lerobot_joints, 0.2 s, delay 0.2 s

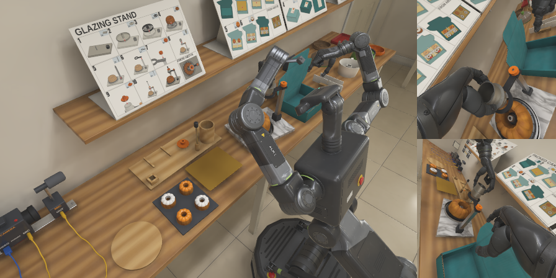R joints 129 92 -57 97 129 -94 -20, 361 -416 289, 24 24 -94, 65 68 34, 46, tips 14 5 124, 15 88 125, 7 44 74, -10 40 66, -21 39 60. L joints 145 1 -84 72 104 -68 32, 486 -181 299, 8 -9 -99, -66 74 -12, 51, tips 15 -11 124, 24 -78 125, 6 -78 125, -10 -43 56, -22 -41 51. Torso joints 116. Base. Camera -46 829 987, 48 -54 -69, -75 -67 0
{"right_j1.pos": 129.4, "right_j2.pos": 92.0, "right_j3.pos": -57.0, "right_j4.pos": 97.3, "right_j5.pos": 128.9, "right_j6.pos": -94.3, "right_j7.pos": -19.7, "right_grip.pos": 48, "right_thumb_x.pos": 14.4, "right_thumb_y.pos": 5.1, "right_thumb_z.pos": 124.2, "right_index_x.pos": 14.7, "right_index_y.pos": 88.4, "right_index_z.pos": 125.4, "right_middle_x.pos": 6.6, "right_middle_y.pos": 43.9, "right_middle_z.pos": 73.8, "right_ring_x.pos": -10.0, "right_ring_y.pos": 39.8, "right_ring_z.pos": 66.0, "right_little_x.pos": -21.4, "right_little_y.pos": 39.0, "right_little_z.pos": 59.5, "left_j1.pos": 145.4, "left_j2.pos": 0.5, "left_j3.pos": -84.1, "left_j4.pos": 72.1, "left_j5.pos": 104.3, "left_j6.pos": -67.9, "left_j7.pos": 32.0, "left_grip.pos": 53, "left_thumb_x.pos": 14.8, "left_thumb_y.pos": -11.4, "left_thumb_z.pos": 124.4, "left_index_x.pos": 24.4, "left_index_y.pos": -77.6, "left_index_z.pos": 125.4, "left_middle_x.pos": 5.9, "left_middle_y.pos": -77.5, "left_middle_z.pos": 124.8, "left_ring_x.pos": -10.4, "left_ring_y.pos": -42.6, "left_ring_z.pos": 55.9, "left_little_x.pos": -21.9, "left_little_y.pos": -41.4, "left_little_z.pos": 50.8, "t1.pos": 115.9, "forward.pos": 0.0, "left.pos": 0.0, "turn_left.pos": 0.0}

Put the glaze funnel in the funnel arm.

{"right_j1.pos": 129.4, "right_j2.pos": 91.9, "right_j3.pos": -57.0, "right_j4.pos": 97.3, "right_j5.pos": 128.9, "right_j6.pos": -94.3, "right_j7.pos": -19.7, "right_grip.pos": 48, "right_thumb_x.pos": 14.4, "right_thumb_y.pos": 5.2, "right_thumb_z.pos": 124.2, "right_index_x.pos": 14.8, "right_index_y.pos": 89.2, "right_index_z.pos": 125.4, "right_middle_x.pos": 6.6, "right_middle_y.pos": 44.1, "right_middle_z.pos": 73.4, "right_ring_x.pos": -10.1, "right_ring_y.pos": 40.2, "right_ring_z.pos": 65.4, "right_little_x.pos": -21.1, "right_little_y.pos": 39.0, "right_little_z.pos": 59.5, "left_j1.pos": 144.5, "left_j2.pos": 0.3, "left_j3.pos": -84.3, "left_j4.pos": 72.2, "left_j5.pos": 104.2, "left_j6.pos": -67.6, "left_j7.pos": 32.3, "left_grip.pos": 38, "left_thumb_x.pos": 16.1, "left_thumb_y.pos": -35.5, "left_thumb_z.pos": 120.4, "left_index_x.pos": 22.8, "left_index_y.pos": -64.4, "left_index_z.pos": 123.4, "left_middle_x.pos": 5.9, "left_middle_y.pos": -66.2, "left_middle_z.pos": 121.9, "left_ring_x.pos": -10.6, "left_ring_y.pos": -42.8, "left_ring_z.pos": 55.6, "left_little_x.pos": -21.5, "left_little_y.pos": -41.3, "left_little_z.pos": 50.7, "t1.pos": 116.0, "forward.pos": 0.2, "left.pos": 0.0, "turn_left.pos": 0.0}
